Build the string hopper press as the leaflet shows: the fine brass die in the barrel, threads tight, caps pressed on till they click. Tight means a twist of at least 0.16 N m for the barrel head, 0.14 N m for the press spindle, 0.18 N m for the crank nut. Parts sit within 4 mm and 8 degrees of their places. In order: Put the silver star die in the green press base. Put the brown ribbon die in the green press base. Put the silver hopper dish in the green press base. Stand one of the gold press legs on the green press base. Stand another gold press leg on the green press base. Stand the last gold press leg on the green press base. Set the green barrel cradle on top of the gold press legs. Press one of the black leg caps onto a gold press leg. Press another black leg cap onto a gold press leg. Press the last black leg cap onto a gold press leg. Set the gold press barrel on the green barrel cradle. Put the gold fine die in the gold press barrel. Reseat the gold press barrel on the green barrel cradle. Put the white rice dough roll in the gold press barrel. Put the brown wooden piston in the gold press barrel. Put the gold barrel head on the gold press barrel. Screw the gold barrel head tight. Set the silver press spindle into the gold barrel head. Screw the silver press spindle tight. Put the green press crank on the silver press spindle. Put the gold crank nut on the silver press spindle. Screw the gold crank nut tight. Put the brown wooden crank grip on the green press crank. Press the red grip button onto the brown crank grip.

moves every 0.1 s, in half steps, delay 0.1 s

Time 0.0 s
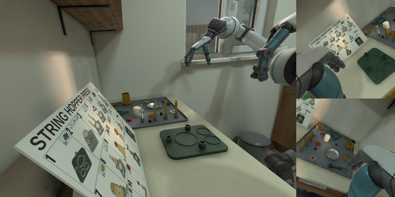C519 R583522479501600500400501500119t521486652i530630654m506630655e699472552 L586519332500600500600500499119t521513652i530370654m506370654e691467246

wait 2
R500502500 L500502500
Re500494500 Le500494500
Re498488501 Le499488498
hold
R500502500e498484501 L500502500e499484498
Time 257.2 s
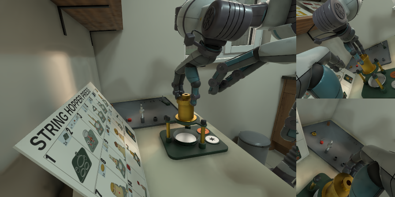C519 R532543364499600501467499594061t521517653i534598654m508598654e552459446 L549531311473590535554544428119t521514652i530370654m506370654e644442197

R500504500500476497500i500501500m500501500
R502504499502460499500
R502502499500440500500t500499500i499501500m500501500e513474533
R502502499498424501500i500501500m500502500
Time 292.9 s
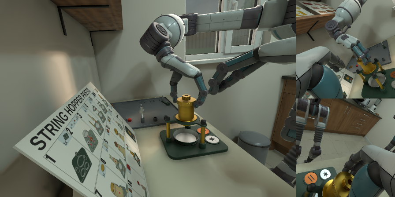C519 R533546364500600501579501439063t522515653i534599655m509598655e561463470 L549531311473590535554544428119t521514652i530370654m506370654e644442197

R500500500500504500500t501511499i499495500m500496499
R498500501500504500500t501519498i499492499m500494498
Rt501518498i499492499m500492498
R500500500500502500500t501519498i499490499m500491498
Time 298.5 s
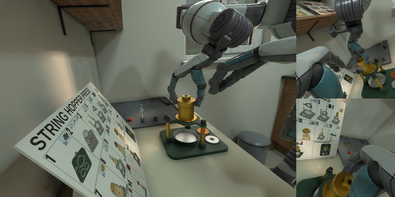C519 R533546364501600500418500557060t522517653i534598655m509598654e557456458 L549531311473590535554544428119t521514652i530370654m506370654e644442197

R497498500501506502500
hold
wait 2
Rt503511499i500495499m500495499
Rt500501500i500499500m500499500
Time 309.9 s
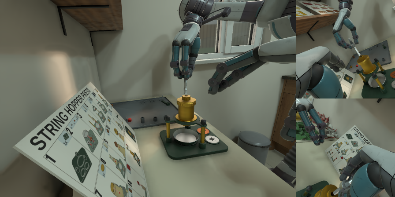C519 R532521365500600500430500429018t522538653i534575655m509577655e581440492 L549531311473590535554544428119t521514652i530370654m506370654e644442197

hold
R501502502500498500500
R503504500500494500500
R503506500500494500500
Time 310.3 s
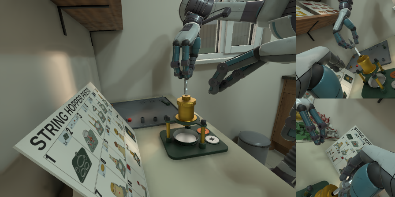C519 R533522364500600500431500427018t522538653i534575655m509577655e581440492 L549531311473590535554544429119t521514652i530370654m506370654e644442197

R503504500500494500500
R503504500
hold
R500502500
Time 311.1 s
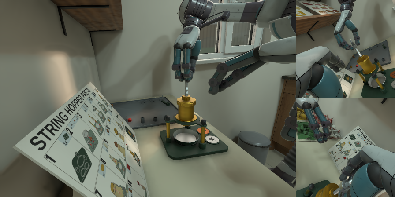C519 R533524365500600500433500425018t522538653i534575655m509577655e580442492 L549531311473590535554544428119t521514652i530370654m506370654e644442197

R500504500
R500504500502500499500
R500506500
R499506498
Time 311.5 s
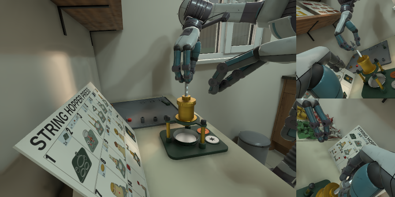C519 R533525365501600501433501425018t522538653i534575655m509577654e580442492 L549531311473590535554544428119t521514652i530370654m506370654e644442197

R500506497
hold
hold
hold
R501502502500518500500e498492494
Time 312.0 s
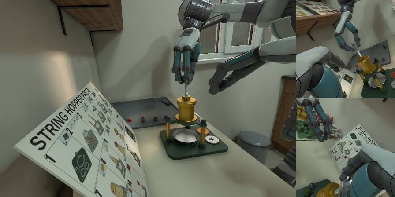C519 R533525364501600501433501425018t522538653i534575655m509577654e580442492 L549531311473590535554544428119t521514652i530370654m506370654e644442197

R501502502500538500500
R503504500501558502500
R502504499503572500500e467492457
R502504499501582502500
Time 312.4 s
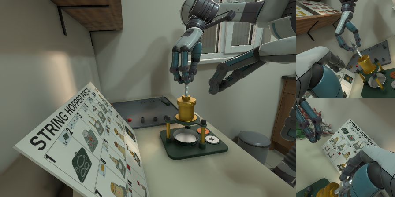C519 R533525364501600501414501449018t522538653i534575655m509577654e576441487 L549531311473590535554544428119t521514652i530370654m506370654e644442197

R500504497501584502500e454482426
R500504497501584502500
R500504497503586500500e450482406
R502504499503586500500
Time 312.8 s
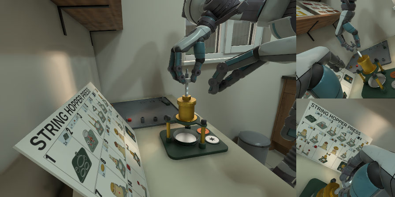C519 R533525364501600500400501506018t522538653i534575655m509577654e567438472 L549531311473590535554544428119t521514652i530370654m506370654e644442197

R502504499504584502500e455494404
R500504497504584502500
R500504497503584500500e469482404
R500504497503582500500e482454404
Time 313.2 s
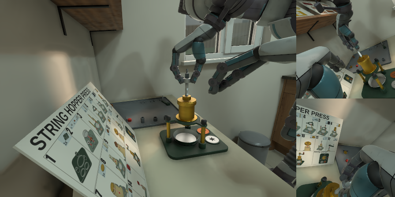C519 R533525364500600500421500562018t522538653i534575655m509577654e560437454 L549531311473590535554544428119t521514652i530370654m506370654e644442197

R500504500503578500500e493442407
R500504500504564499500e498452425
R500504500502548499500e502460442
R500504500502526499500
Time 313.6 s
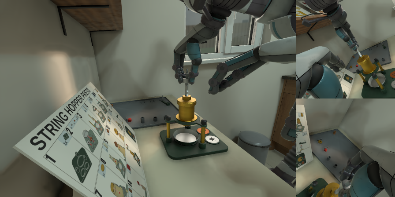C519 R533526364500600501461499592018t522538653i534575655m509577654e559426440 L549531310473590535554544428119t521514652i530370654m506370654e644442197

hold
hold
hold
hold
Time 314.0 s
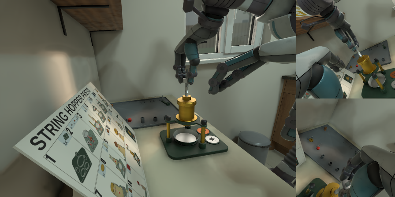C519 R533525364501600501468499595018t522538653i534575655m509577654e559425438 L549531311473590535554544428119t521514652i530370654m506370654e644442197

R500500500
hold
R500500500
hold
hold
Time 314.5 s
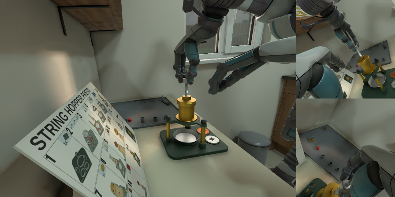C519 R532525364501600502468499595018t522538653i534575655m509577654e559425438 L549531311473590535554544428119t521514652i530370654m506370654e644442197

R500500500
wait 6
R502502499500498500500t502514496
R502504499498492501500t501506499i499497499m500496499
R504504499498476501500t500499500i500501500m500501500
R504504499500458500500
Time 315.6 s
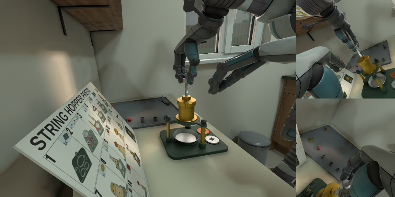C519 R532525364500600501464499593019t522538653i534576655m509578655e560425440 L549531311473590535554544428119t521514652i530370654m506370654e644442197

R502504499500436500500t499499500m500501500e515488535
R503504500500422500500t499499500i500500499m500501500
R504500502500414500500t499498500i500501500m500502500e526490573
R504500502500412500500t499496500i500503500m500504500
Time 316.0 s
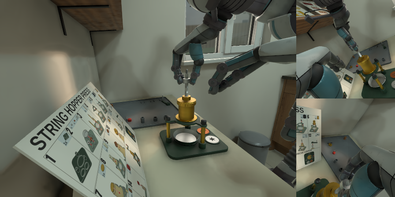C519 R533526364500600502425499566022t522536653i534578655m509580655e564423450 L549531310473590535554545429119t521514652i530370654m506370654e644442197

R501498502499412498500t500497500i499503500m500504500e535502592
R501500502497412500500t500499500
R500498503497412500500m500501500e543514601
R501500504497414500500i500502500m500499500
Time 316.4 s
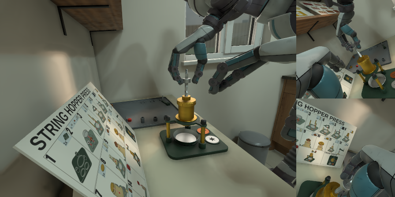C519 R533526364500600502400500509029t521533653i533581655m509584655e571424468 L549531311473590536554545429119t521514652i530370654m506370654e644442197

R500498503497414500500e547518590
R501502504497414500500
R497500503497418500500e540508561
R498500501497424497500
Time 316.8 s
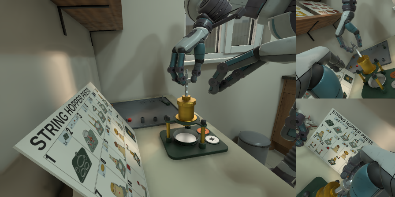C519 R533526364499600503413501450029t522533653i533583655m509583655e579427483 L549531311473590535554545429119t521514652i530370654m506370654e644442197

R497498500497432497500e518522535
R497500500497440497500
R496502501497448500500
R496498501497452500500
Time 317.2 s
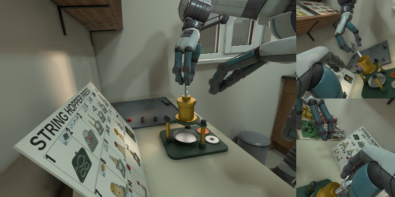C519 R533526364500600502446502416029t522533653i533583655m509583655e581430488 L549531311473590535554544429119t521514652i530370654m506370654e644442197

R498500501499452498500
R498500501499450498500
R498502501500444497500
R497502503500436497500
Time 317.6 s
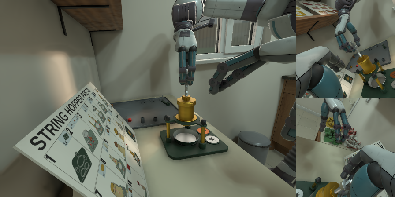C519 R533526365499600501479501402029t522534653i533583655m509583655e579441490 L549531311473590535554544428119t521514652i530370654m506370654e644442197

R497502500500428497500e467570484
R497502500500422497500
R499500498500418497500e454546450
R500502497503418497500
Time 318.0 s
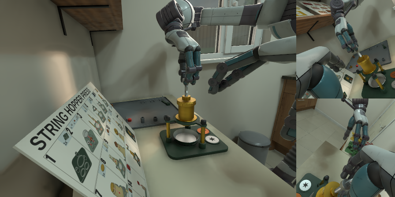C519 R533526365499600500531501405029t522534653i533583655m509583655e571454485 L549531311473590535554544428119t521514652i530370654m506370654e644442197

R500500497503432497500
R500500497503452497500e470514457
R500500500502476499500
hold
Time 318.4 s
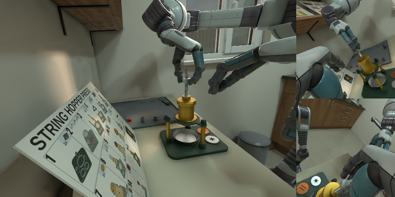C519 R532526364500600500568500427029t522534653i533583655m509583655e565458477 L549531310473590535554544428119t521514652i530370654m506370654e644442197

hold
hold
R499502498t500501500i500498500m500498500
Rt500505500i500495500m500494500
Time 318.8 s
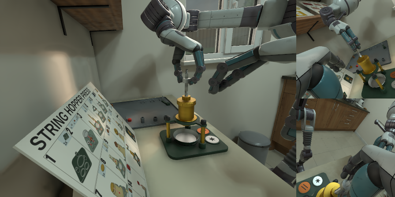C519 R533526365500600501569500427029t522534653i533583655m509583655e565458476 L549531311473590535554544428119t521514652i530370654m506370654e644442197

R500502500500502500500i500495500
R501500502500504500500t500504500i500495500m500494500
Rt500499500i500495500m500499500
R500500500500506500500t500501500i500499500m500498499
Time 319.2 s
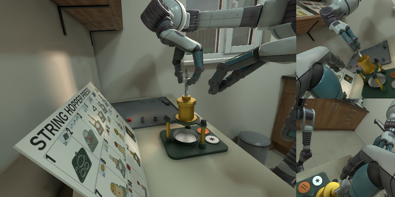C519 R533526365500600501568501426021t521536654i534578655m509578655e565458477 L549531311473590535554544429119t521514652i530370654m506370654e644442197

R500500500500520500500t501507498i500498499m499496498e510490515
R498500501500538500500t501513497i499497499m499494498
R500500503500560500500i499496499e534478545
R501500504498576501500t501512497i499495498m500494497
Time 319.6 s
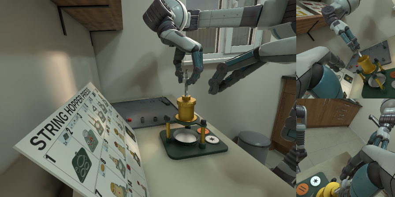C519 R532526364500600502552501415019t521537653i534577655m509577655e569455482 L549531310473590535554544429119t521514652i530370654m506370654e644442197

R503498503498582501500t502513497i499494498m500493497e546452550
R503500500497580503500t502513496
R502498499497574503500i499494498
R503498497497566503500e529428506
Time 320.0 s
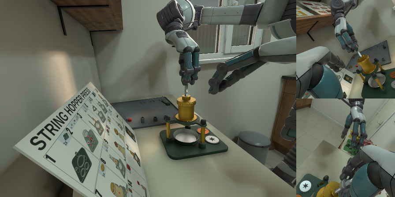C519 R533526365500600502498502400019t521538653i534577654m509577654e577444490 L549531311473590535554544429119t521514652i530370654m506370654e644442197

R502498499498558501500
R502498499498554501500
R502498499498550501500e510464494
R504498499500550503500e505488496
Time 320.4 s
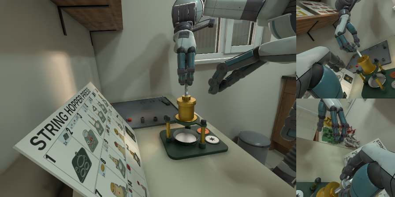C519 R533526365501600501457501410019t521538653i534577654m509577654e581432488 L549531311473590535554544428119t521514652i530370654m506370654e644442197

R502498499500552503500
R502498499501558502500
R502498499501566502500
R503498497500574503500e475496466
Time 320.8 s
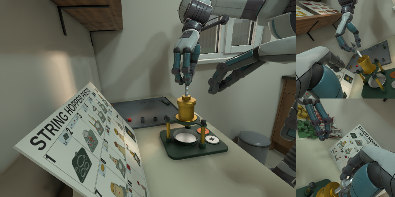C519 R533526365501600501426502433018t521538653i534577654m509577654e579432487 L549531311473590535554544428119t521514652i530370654m506370654e644442197

R502500496500580503500
R502498496501584502500e458484431
R500498497501588502500
R499500496501588502500e453478403
